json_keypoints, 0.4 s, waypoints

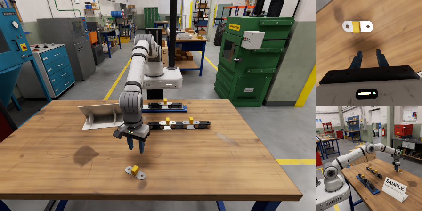R 790 -63 60, 0 0 -100, -39 -92 0, 40. Base. Camera 1266 33 551, -86 0 -51, 0 100 -1
{"arm": {"points": [789.6, -62.7, 180.3, 801.2, -34.9, 60.3, 777.8, -90.4, 60.3]}, "base": [0.0, 0.0, 0.000]}

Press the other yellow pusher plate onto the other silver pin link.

{"arm": {"points": [790.4, -62.8, 179.8, 801.9, -34.9, 59.8, 778.5, -90.4, 59.8]}, "base": [40.9, 0.0, 0.000]}
